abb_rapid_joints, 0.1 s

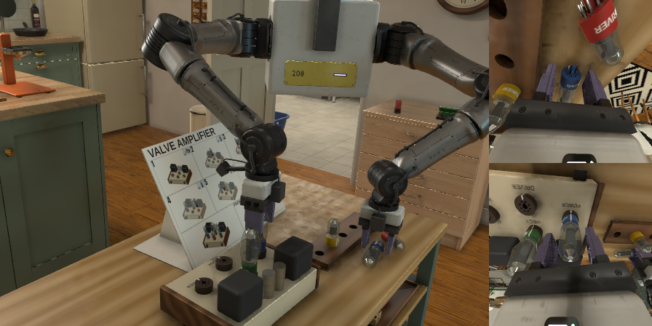R joints 95 29 -125 88 97 -58 -10, 562 -184 140, 0 0 -100, -90 43 0, 48. L joints 81 25 -124 99 73 -55 53, 447 116 28, 0 1 -100, 48 88 0, 47. Torso joints 351. Base. Camera 1469 -243 602, -94 2 -34, 1 100 4
T_ROB_R: MoveAbsJ [95.5,29.3,-125.1,88.0,97.1,-57.7,-9.6], vmax, fine, tool0;
T_ROB_R: g_MoveTo 48.0;
T_ROB_L: MoveAbsJ [80.9,25.1,-123.9,99.3,73.2,-55.2,53.1], vmax, fine, tool0;
T_ROB_L: g_MoveTo 46.7;
Set_torso [350.8];
Set_base [0.0,0.0,0.0];

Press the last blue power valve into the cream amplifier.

T_ROB_L: MoveAbsJ [79.8,24.7,-124.1,98.2,72.2,-54.5,53.0], vmax, fine, tool0;
Set_base [-0.1,-0.1,0.0];
